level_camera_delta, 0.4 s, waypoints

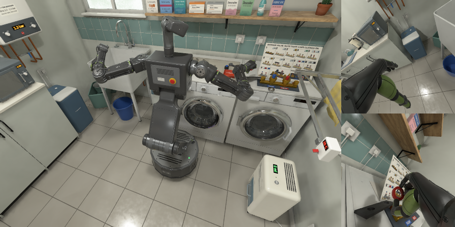R 661 722 1295, 59 71 38, 60 -70 37, 21, tips 16 22 107, 17 71 107, 7 45 63, -10 42 56, -22 41 51. L -667 682 1336, 1 100 0, 99 -1 -11, 96, tips 15 12 123, 21 -106 124, 4 -106 125, -13 -107 122, -28 -104 102. Base. Camera 1700, -4 68 73, 100 5 0

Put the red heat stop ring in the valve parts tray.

R412503616501471502485t500505499i501496499m500500500r500500500l500500500 L500500500 B500500500
